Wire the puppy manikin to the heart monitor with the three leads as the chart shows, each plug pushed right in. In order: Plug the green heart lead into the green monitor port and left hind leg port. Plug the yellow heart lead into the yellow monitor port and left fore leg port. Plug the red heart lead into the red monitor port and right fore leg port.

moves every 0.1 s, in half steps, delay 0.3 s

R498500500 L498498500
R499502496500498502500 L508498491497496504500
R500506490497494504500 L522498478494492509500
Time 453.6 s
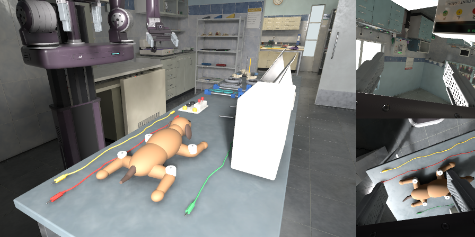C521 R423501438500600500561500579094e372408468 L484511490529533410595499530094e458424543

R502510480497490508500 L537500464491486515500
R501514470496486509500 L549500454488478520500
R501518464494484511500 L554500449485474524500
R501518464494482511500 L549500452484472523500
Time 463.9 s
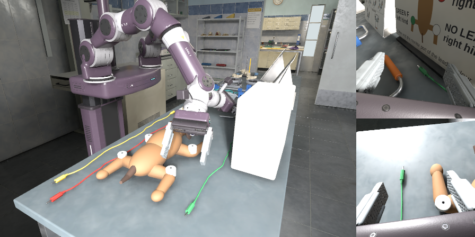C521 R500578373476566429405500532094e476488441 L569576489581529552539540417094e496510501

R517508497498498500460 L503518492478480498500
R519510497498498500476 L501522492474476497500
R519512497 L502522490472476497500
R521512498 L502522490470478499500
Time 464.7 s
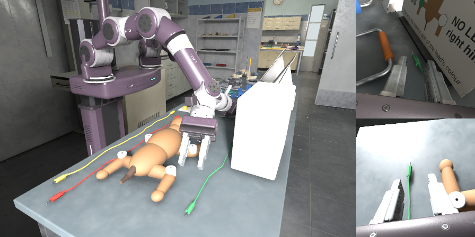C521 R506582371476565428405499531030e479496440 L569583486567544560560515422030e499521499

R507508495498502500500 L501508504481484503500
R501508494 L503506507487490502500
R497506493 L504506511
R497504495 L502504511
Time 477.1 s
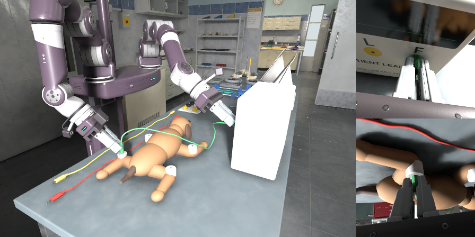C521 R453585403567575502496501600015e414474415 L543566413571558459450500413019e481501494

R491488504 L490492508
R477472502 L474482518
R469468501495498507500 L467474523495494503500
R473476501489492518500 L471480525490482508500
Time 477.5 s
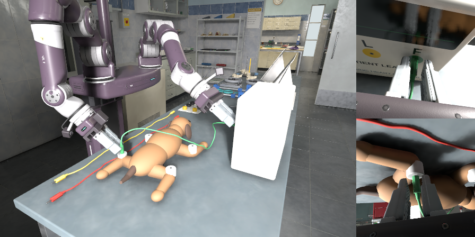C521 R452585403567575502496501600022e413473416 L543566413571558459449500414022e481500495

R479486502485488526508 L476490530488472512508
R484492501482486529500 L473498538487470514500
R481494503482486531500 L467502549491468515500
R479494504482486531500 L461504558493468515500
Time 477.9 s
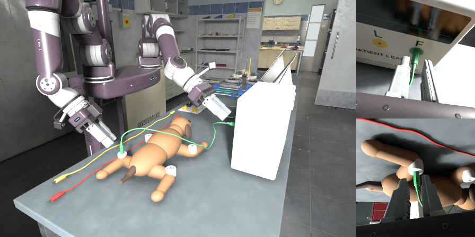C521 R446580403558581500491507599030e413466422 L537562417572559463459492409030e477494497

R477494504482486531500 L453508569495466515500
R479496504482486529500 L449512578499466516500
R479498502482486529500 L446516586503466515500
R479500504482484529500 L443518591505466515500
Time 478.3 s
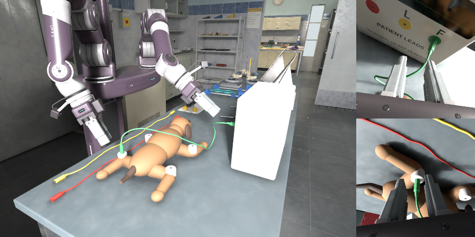C521 R442579403539592494478516596030e418460428 L529564429572564475482483403030e473488499

R479500504482484531500 L440520595508466514500
R477500504484486532500 L442520597508468510500
R477500506484486530500 L442522597511470508500
R479502506484484530500 L442524597511470508500
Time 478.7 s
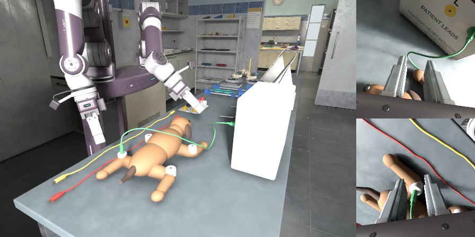C521 R437580403517597483461522590030e423457433 L515568449569573496510485402030e467482503

R479502504484484530500 L444524597513470506500
R477504502484484530500 L444522597514470503500
R477504502482484529500 L446524598514470501500
R479504502482482529500 L446524598514468499500
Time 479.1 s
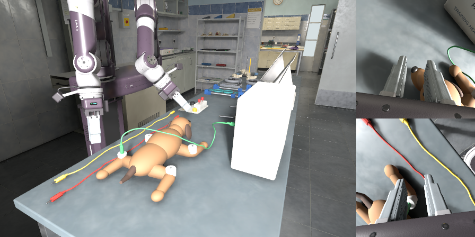C521 R433580403500597475448522583030e426460443 L505573466565575512528492404030e462479506

R482504501482482529500 L447524598516468499500
R482506499484484530500 L452524595517466497500
R483508495484484530500 L458524586513466494500
R483508493483482527500e517526497 L463522581514464492500
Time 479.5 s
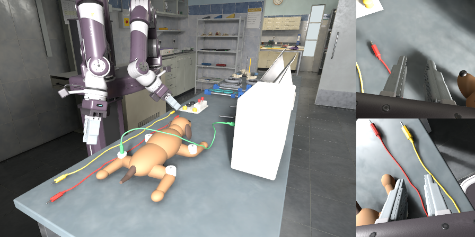C521 R428582403484591462434518572030e427466451 L493578486561572533548500412030e457480507

R485506493481482527500e520524489 L469520570512464492500
R485506493481482527500e525530486 L475518557507464493500e500518490
R488508490481482527500 L481516547505464493500
R488508488481484527500 L487512538503464492500
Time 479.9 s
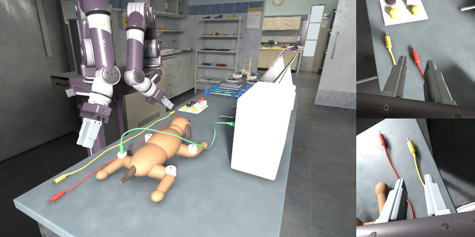C521 R424584401471581449422511561030e431471451 L485583502554566553568504427030e455485505

R490508488482486523500 L493510527501468494500
R492506490482488519500 L497508518499474496500
R493504493488492512500 L499506514498482498500
R493506493 L502506513
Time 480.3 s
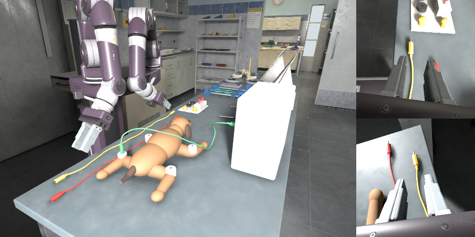C521 R421586398464567435414503550030e435479449 L482586510542562566584501446030e457489503

R495504495 L502504511
R496502499 L501502506
hold
R500498502
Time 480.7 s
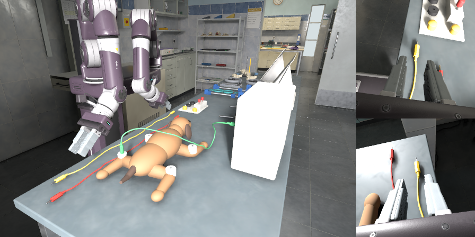C521 R420587396463562431412500547030e436483447 L483587512538562569588500452030e459490502

hold
hold
hold
R502498502 L502500502
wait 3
R484518479500500502495 L511512518500500500495
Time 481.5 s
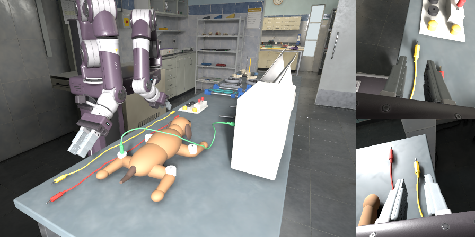C521 R420587396463562431412500547030e436483447 L483587512538562569588500452030e459490502

R467534455 L522526535
R468538453 L525530541
R476530463 L519528538
R482524474 L514526533
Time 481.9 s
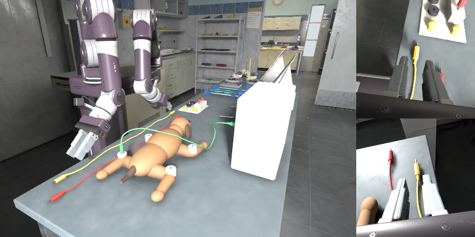C521 R417591391462561431412500547025e434487443 L485590516538562569588500452025e461491502

R487520481 L511522526
R494514491 L507514516
R496508497 L503506507500500500500
L500502502
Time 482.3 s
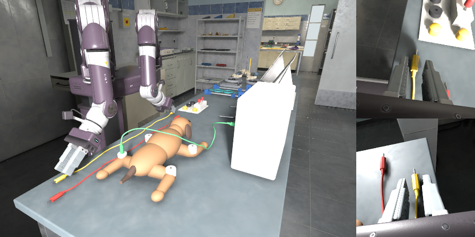C521 R413597385463562431412500547025e431494438 L489596522537562569588500453025e464495503

hold
hold
R500500502500500500476 L500500502500500500475
hold
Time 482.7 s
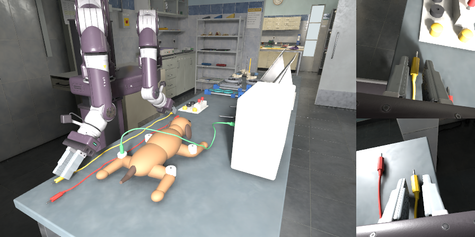C521 R413598384463561431412500547024e431495437 L489597523537561569588500453025e465496502

hold
Le499502518
R500498500500500498500 L502496500
R502490502503504492500 L502484500498506502500
R501480504506508487500 L503470496497516506500
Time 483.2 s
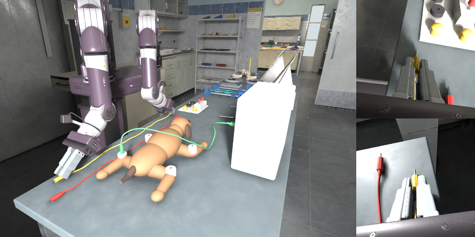C521 R413598384462561431412500547011e431495437 L489597523537561570588500453010e465496503

R504466509508512479500 L505452493495524507500
R508458514511516474500 L511438486492530509500
R515454519514516470500 L515434476490532508500
R521454520514514468500 L521438465488532508500
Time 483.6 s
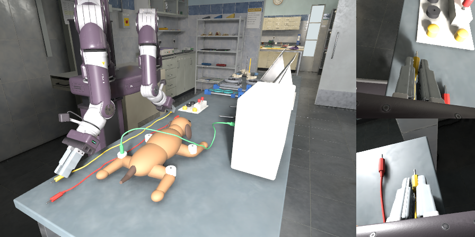C521 R413596384464566434414504551011e429489439 L490593522541564565584502446010e463489507

R528454525514512468500 L527440454484532507500
R533456528514512468500 L530444447483532505500
R539458533514510466500 L534448437481530503500
R542458538514508466500 L540450428479530502500
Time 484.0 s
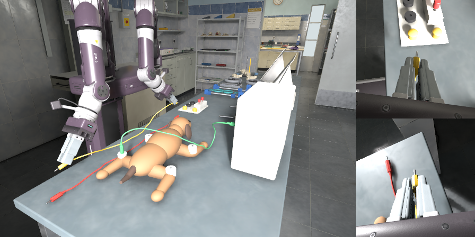C521 R417587388474578444423518561011e425475446 L494580516550572549569501428010e462474517

R547460541516504466500e490444521 L545454419480532500500e504480523
R553462544519502465500e492450521 L551458412482532497500e510490522
R558466549519502465500 L554464406485532495500
R562470552518500467500 L556472406487532494500
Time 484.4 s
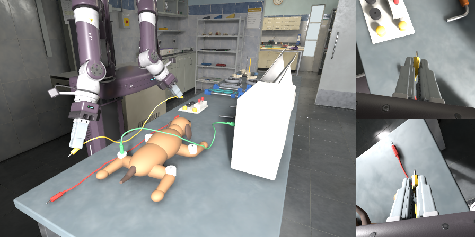C521 R426578395490588453433529568011e423463453 L501569501556579526551492414010e463466525

R565470557520498467500 L558476405489532492500
R566476559524496468500 L558480405492534490500
R566480559526494470500 L558486403494534489500
R565486559527494472500 L556492403496534487500
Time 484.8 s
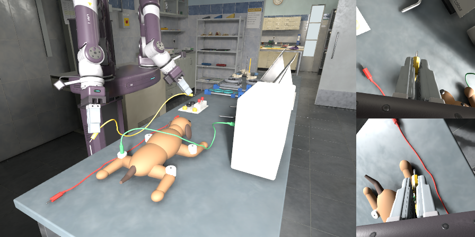C521 R438571405512593464441536573011e421456460 L513561482562578505530483406010e467466524

R565492559529494475500 L556496405498534487500
R561496558529492475500 L555502408499534486500
R557502555531494477500 L556506415501534484500
R551508552534496480500 L551510424503536484500
